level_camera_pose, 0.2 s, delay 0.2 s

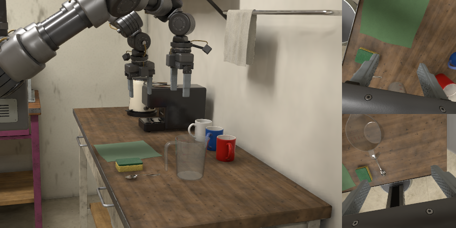R 36 230 1355, 0 100 0, 31 0 -95, 110. L -112 301 1676, 4 99 13, 87 -10 49, 69. Camera 575, 1 22 97, 100 -3 0
R509557589500600500531500405110 L472575669504599513587490549069

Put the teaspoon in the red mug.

L474580659506599514597491521062
